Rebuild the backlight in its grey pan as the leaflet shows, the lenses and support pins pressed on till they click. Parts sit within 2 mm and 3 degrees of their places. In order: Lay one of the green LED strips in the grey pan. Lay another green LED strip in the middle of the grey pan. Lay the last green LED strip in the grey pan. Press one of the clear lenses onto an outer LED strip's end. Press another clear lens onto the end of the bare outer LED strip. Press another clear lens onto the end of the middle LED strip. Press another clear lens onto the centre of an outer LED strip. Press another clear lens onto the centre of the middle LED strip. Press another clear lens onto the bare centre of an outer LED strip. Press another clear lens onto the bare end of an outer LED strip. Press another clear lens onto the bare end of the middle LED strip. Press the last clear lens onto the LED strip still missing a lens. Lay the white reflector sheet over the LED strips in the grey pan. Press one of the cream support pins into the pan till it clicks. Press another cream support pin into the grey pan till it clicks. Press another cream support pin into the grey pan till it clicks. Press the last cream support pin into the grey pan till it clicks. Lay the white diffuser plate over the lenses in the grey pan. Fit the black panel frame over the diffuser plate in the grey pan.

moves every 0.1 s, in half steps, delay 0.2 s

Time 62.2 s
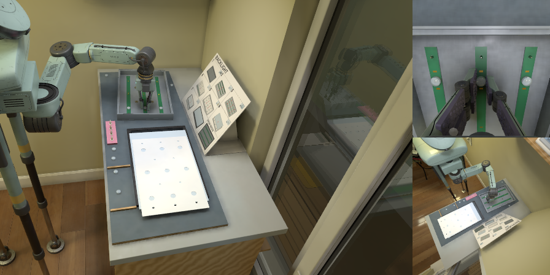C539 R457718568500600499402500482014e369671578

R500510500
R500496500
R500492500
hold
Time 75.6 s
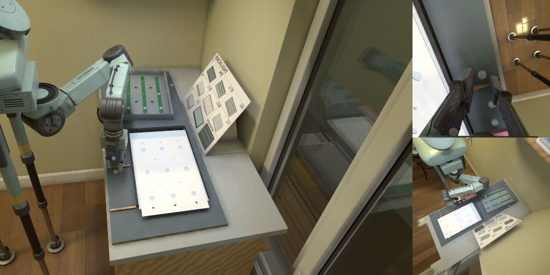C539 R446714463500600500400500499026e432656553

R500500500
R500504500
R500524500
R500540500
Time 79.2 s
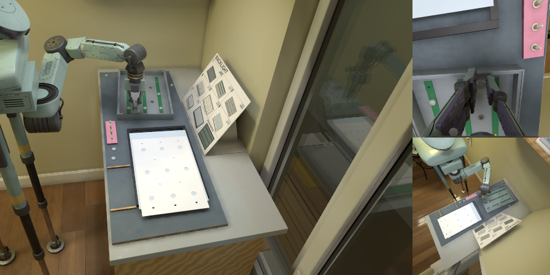C539 R450707552500600499401500487015e366664576

R505494605e495484495
R507494606502496499500e504500501
R507498606502496499500e509510505
R507506602502496501500e517510505
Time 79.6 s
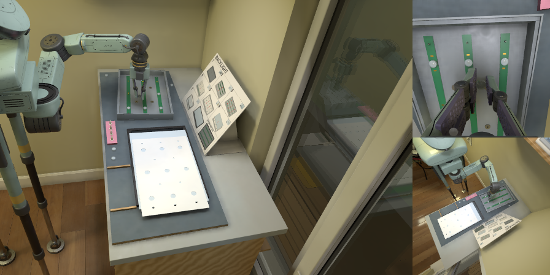C539 R450705575500600499401499485015e362662575

R507520585e517516507
R505532562502498499500e510518507
R505526535502498499500
hold
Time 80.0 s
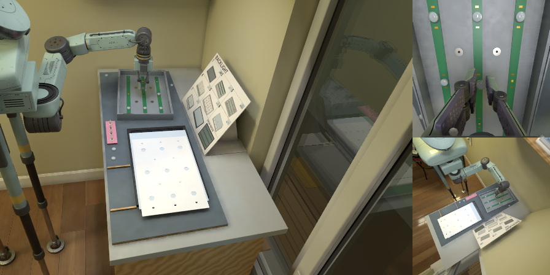C539 R451708595499600499402499482015e365665576

hold
hold
hold
hold
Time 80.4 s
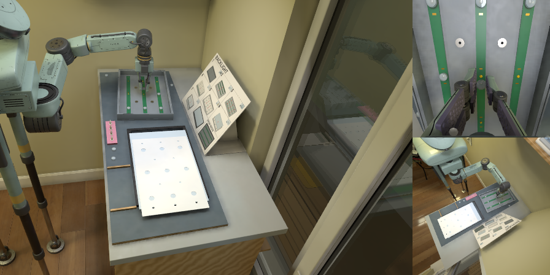C539 R452710597500600500402500482015e366667576

R500524500
R502548501
R502548501
R500532500
R499524498e496508501
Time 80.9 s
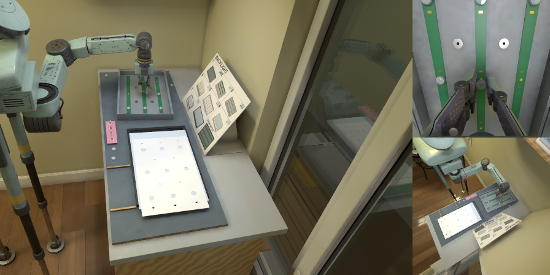C539 R452715597500600499402500482015e365670577

R500526500e500502500
R500510500e500502500
R500496500e502500501
R501492498e504492499
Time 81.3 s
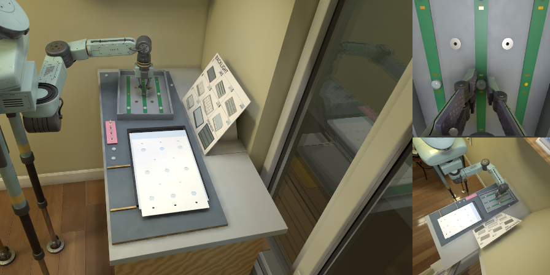C539 R452718597501600500402501482015e365670577

Re502492499
hold
hold
R500502500
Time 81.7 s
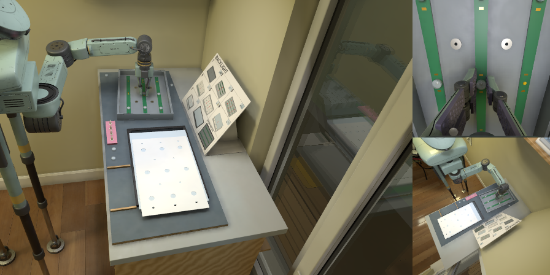C539 R452717597500600500402500482015e365670577

R500504500500500500510
R500504500500500500507
hold
hold
